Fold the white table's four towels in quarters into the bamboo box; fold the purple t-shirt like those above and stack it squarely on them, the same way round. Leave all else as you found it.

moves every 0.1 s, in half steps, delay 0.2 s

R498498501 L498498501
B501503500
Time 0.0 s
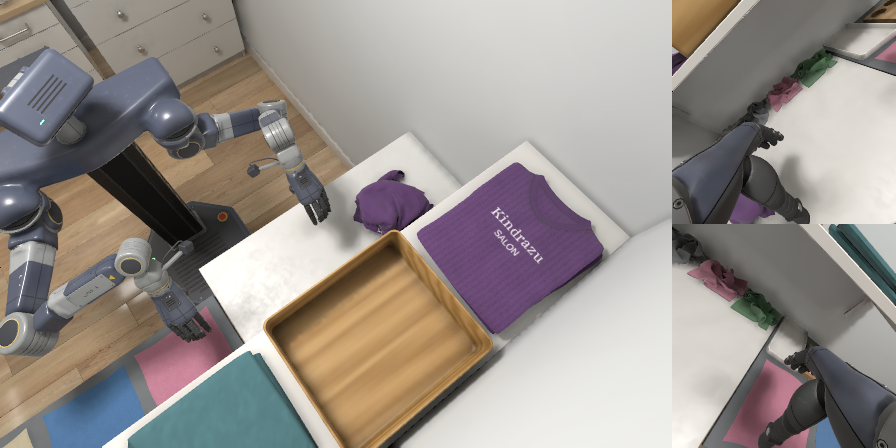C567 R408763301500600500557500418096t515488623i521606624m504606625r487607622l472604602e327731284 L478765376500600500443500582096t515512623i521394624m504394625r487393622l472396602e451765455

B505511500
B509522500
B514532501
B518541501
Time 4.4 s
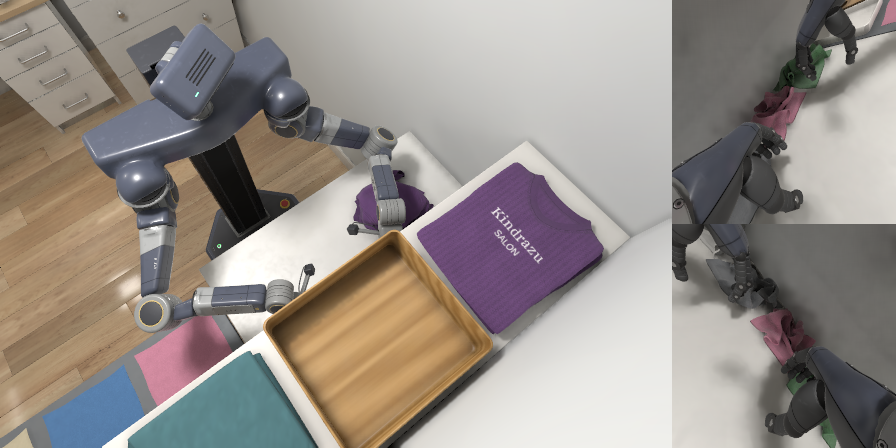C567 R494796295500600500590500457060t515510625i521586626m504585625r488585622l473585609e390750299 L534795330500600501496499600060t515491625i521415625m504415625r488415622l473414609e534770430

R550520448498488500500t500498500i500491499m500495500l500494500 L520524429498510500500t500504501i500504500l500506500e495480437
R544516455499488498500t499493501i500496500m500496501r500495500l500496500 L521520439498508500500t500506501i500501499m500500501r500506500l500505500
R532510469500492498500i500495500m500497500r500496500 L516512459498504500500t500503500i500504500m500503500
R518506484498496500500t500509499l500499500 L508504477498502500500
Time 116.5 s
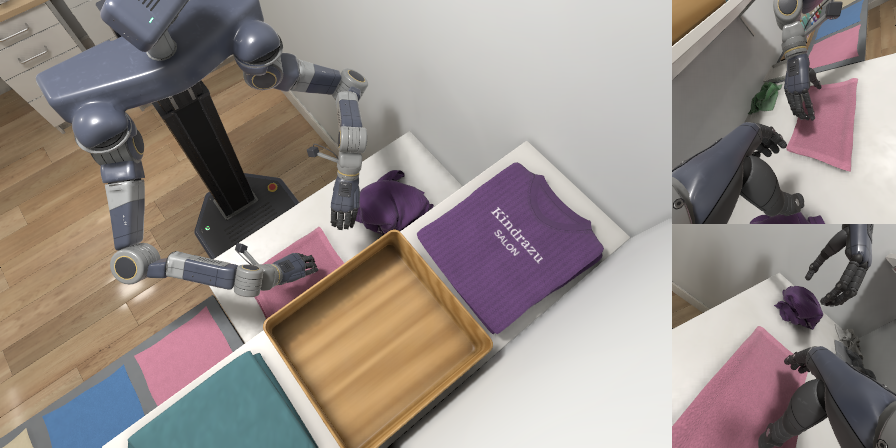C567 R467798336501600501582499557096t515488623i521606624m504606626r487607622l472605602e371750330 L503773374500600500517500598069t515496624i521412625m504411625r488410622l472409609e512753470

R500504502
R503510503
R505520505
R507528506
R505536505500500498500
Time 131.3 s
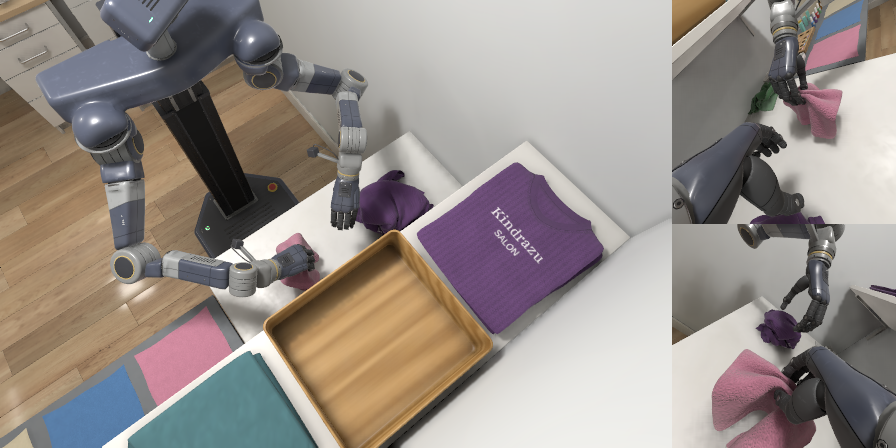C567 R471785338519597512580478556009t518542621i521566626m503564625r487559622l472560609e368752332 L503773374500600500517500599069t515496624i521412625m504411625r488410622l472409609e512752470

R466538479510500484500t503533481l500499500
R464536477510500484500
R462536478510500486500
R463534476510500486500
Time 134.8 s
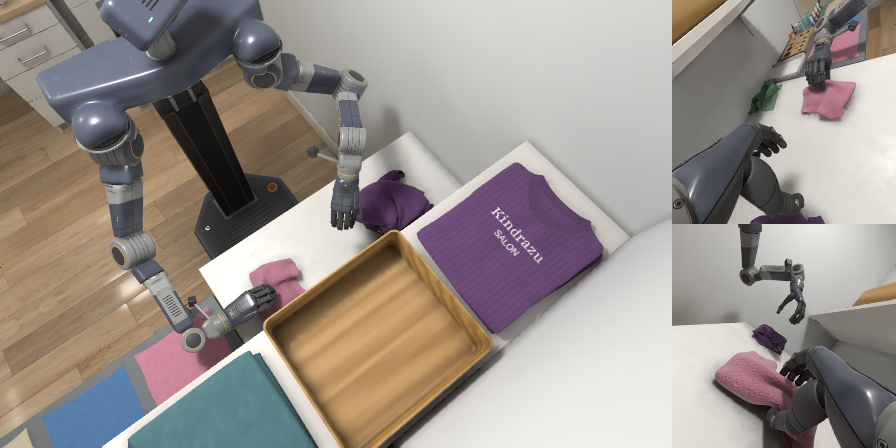C567 R444807319553577536563436544050t515514624i521579625m504580625r487580622l472582609e359766345 L503773374500600500517500599069t515496624i521412625m504411625r488410622l472409609e512752470

R492494498l500503500
R487490495500500502500t500497500i500503500m500503500r500503500l500502500
R478486488499502504500t500497500i500503500m500503500r500503500l500503500
R464478477497502505500t500496500i500504500m500504500r500504500l501500500e474486489
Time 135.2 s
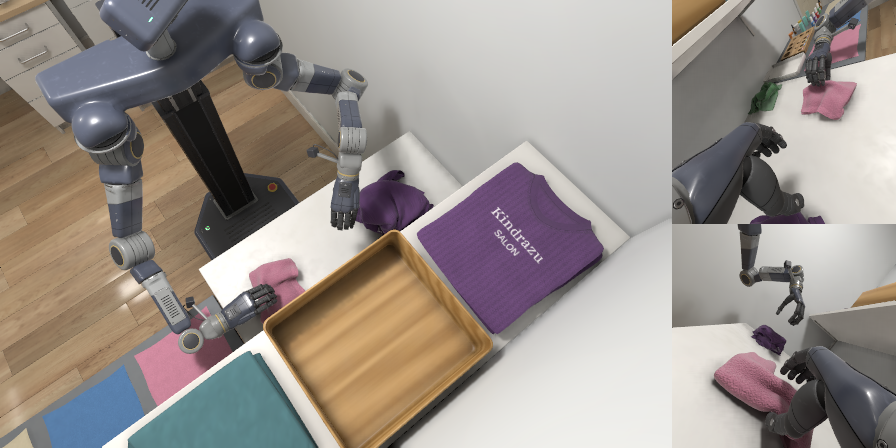C567 R442806318552577536563436544060t515510624i521584625m504584625r487585622l472587609e357766345 L503773374500600500517500599069t515496624i521412625m504411625r488410622l472409609e512752470

R452468470496504509500l500503500e466482488
R459460475495508513500t500497500i500503500m500503500r500503500l500503499e463488499
R474458488494514515500l500502500e463494507
R486460497494518517500l500501500
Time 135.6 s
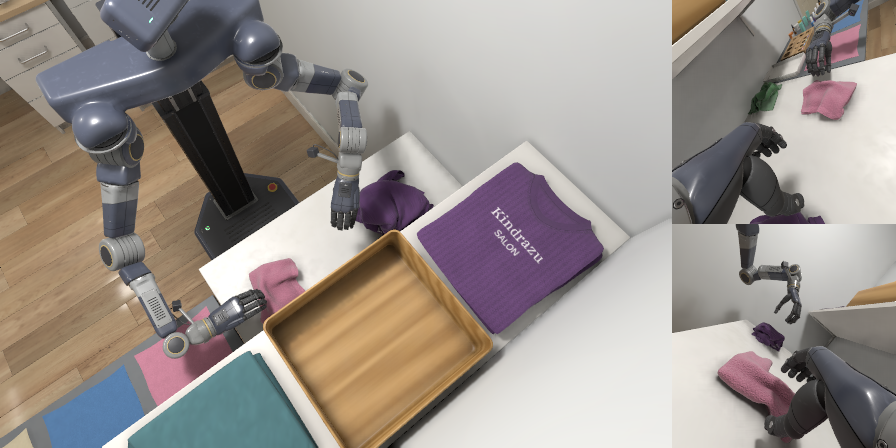C567 R434799312548582531569442543068t515506624i521588625m504588625r487589622l473590609e350764344 L503773374500600500517500599069t515496624i521412625m504411625r488410622l472409609e512753470

R491462502493520519500
R492464506493522519500l500501500
R492464508493522519500
R494464509493522519500
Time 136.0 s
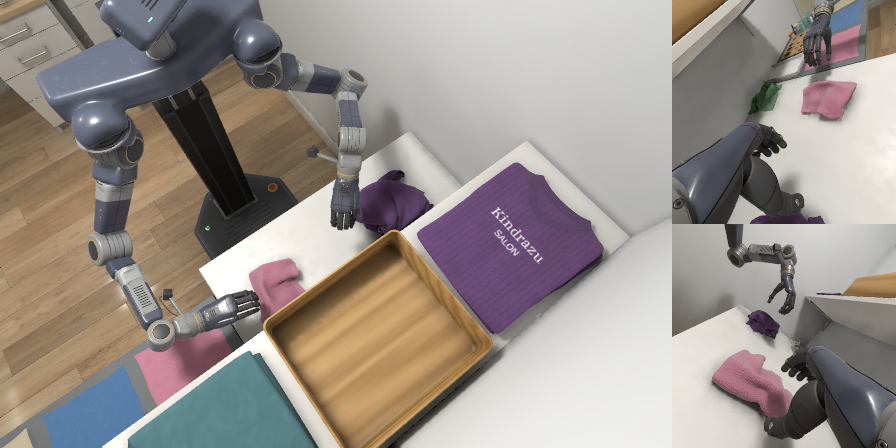C567 R431791312540589520583455534070t515505624i521589625m504589625r487590622l473591609e342764348 L503773374500600500517500599069t515496624i521412625m504411625r488410622l472409609e512752470

R493466511493522519500
R493470513495522519500e471486499
R493472513495522519500
R493476513494520517500
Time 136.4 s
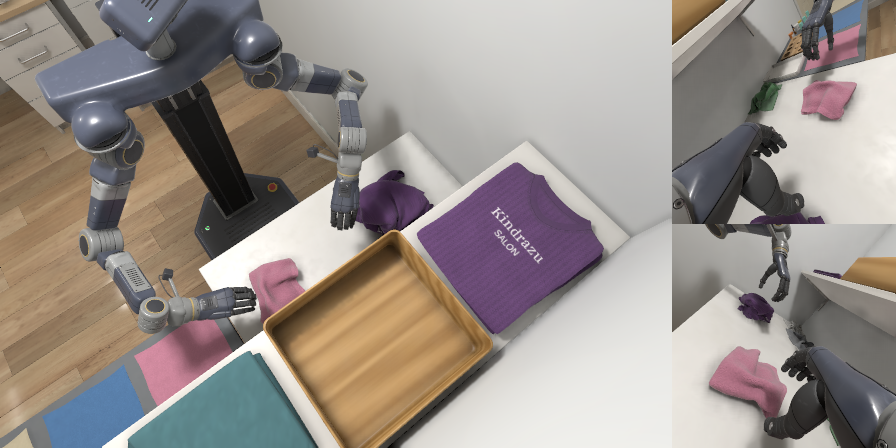C567 R430785313530595510592468523070t515505624i521589625m504589625r487590622l473590609e338763349 L503773374500600500517500599069t515496624i521412625m504411625r488410622l472409609e512752470

R495480513495518513500
R496486509498512510500
R496492507499506506500
R499496506499502504500
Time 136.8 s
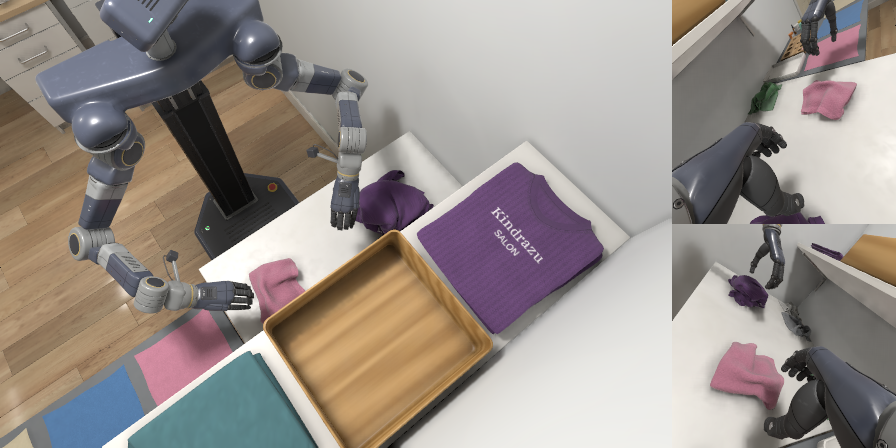C567 R428780315519598503598480510070t515505624i521589625m504589625r487590622l473590609e333760349 L503773374500600500517500598069t515496624i521412625m504411625r488410622l472409609e512753470

hold
R500500502500500500500
hold
R498498501 L498498501
L491498494500498500500
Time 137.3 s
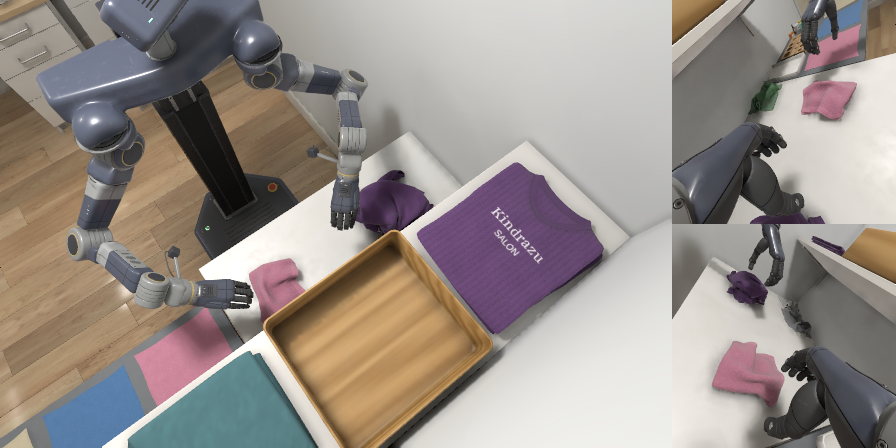C567 R428780315517599502598483508070t515505624i521589625m504589625r487590622l473590609e332759348 L503773374500600500517500599069t515496624i521412625m504411625r488410622l472409609e512753470

R498498500500502498500 L483500484500496500500t500499500
R498496500 L472502471500490500500e507496471
R498494501499504498500 L461504457500486500500m500501500r500501500l500501500e509496457
R495494503499504498500 L451510449498484500500e506500444
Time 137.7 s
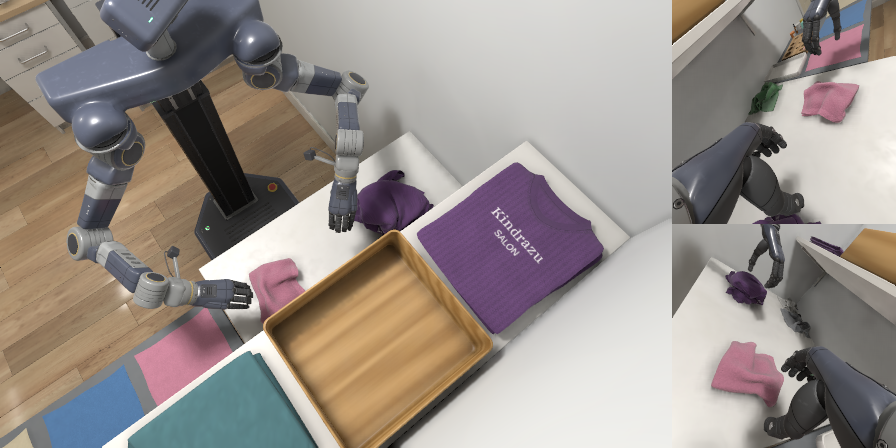C567 R428780315518598502598482507070t515505624i521589625m504589625r487590622l473590609e332759349 L499773370500600500513500599069t515495624i521412625m504411625r488410622l472409609e513752466

R493494502501504496500 L447514446498480500500t500499500i500501500
R494492501501506496500 L447518446500480500500r500501500
R492492500499506496500 L451524449500480500500t500498500m500501500r500501500
R492492500499506496500 L454530454500478500500i500501500r500501500l500501500
